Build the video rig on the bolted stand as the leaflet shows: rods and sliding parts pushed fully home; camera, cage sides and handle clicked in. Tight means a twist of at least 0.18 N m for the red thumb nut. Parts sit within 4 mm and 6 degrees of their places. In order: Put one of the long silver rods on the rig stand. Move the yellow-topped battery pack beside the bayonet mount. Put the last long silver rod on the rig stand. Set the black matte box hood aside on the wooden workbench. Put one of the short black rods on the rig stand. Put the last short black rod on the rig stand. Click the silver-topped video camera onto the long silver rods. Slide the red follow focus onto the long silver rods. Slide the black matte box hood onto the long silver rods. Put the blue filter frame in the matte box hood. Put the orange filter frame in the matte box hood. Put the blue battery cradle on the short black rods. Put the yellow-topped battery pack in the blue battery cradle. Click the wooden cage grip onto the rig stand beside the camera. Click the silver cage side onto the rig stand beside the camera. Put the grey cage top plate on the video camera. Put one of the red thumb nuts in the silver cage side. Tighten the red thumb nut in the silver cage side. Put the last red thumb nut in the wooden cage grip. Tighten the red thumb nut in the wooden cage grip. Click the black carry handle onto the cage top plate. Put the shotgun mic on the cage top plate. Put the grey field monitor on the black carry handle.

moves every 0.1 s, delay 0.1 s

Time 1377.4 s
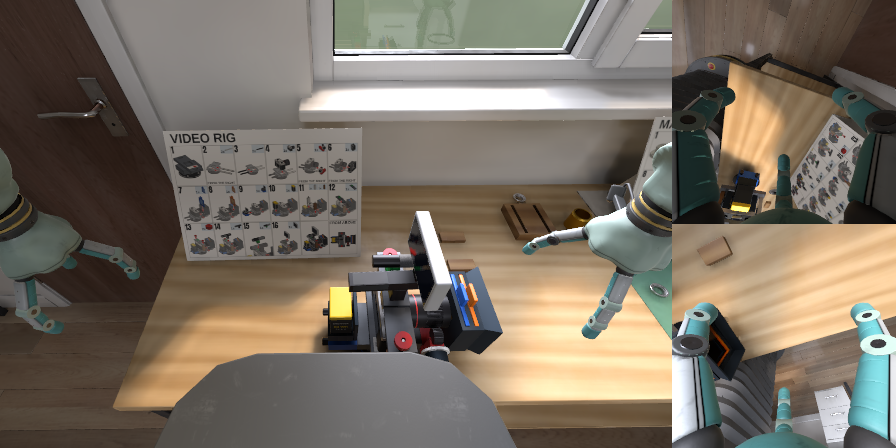C549 R598606311500600500566500424142t500415645i574543645m425543645e641539255 L399606309500600500423500564119t500567646i558466647m442466647e356551252 E499549

hold
hold
hold
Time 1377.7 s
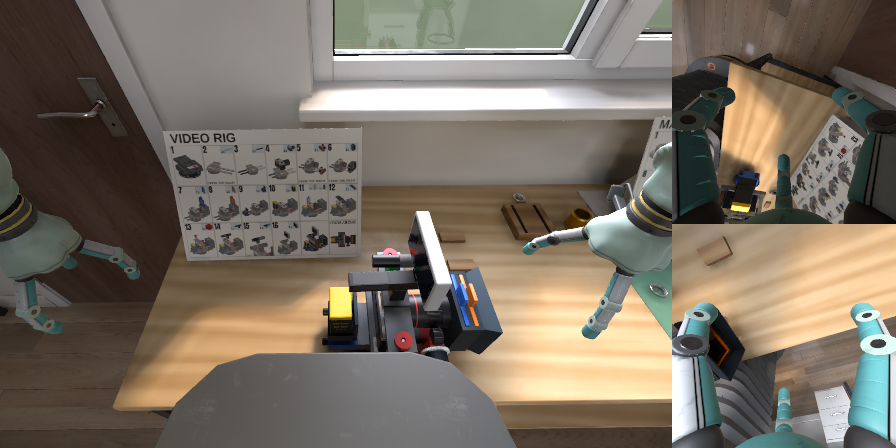C549 R598606311500600500566500424142t500415645i574543645m425543645e641539255 L399606309500600500423500564119t500567646i558466647m442466647e356551252 E499549

done
